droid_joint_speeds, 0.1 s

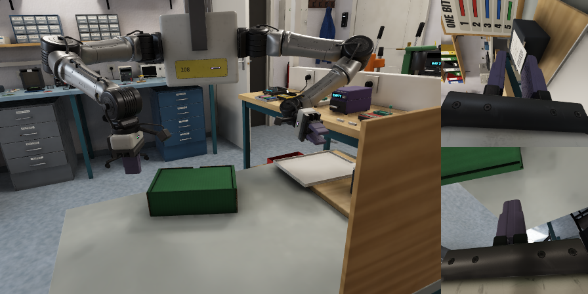R joints 90 30 -110 84 92 -70 -35, 583 -170 138, 0 0 -100, 100 -2 0, 0. L joints 73 70 -122 130 -27 -83 29, 447 369 154, 93 27 -25, -24 -7 -97, 24. Torso joints 338. Camera 1248 66 429, -94 -1 -34, 1 100 -5

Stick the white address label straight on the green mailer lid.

[0.00, 0.00, 0.00, 0.01, 0.00, 0.00, 0.01, 1.00, -0.08, 0.14, 0.01, -0.40, -0.16, 0.44, 0.26, 0.74, 0.000]
